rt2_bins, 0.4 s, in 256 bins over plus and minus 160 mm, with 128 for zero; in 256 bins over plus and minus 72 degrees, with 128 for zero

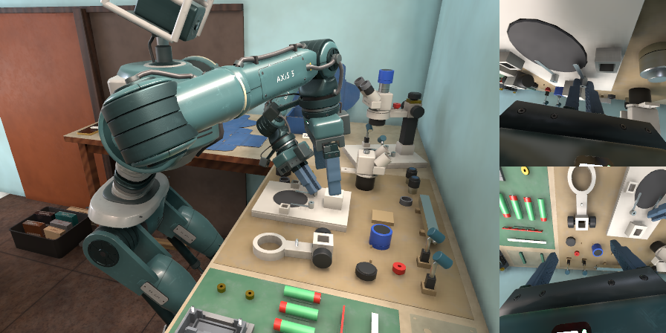R 407 -262 192, 17 2 -99, -13 99 0, 98. L 408 -36 44, 57 -39 -72, 57 82 1, 12. Base. Camera 325 -852 472, -9 91 -41, 100 10 -1

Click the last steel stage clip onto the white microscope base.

0 128 128 128 128 128 128 27 129 127 121 129 129 129 255 128 128 128
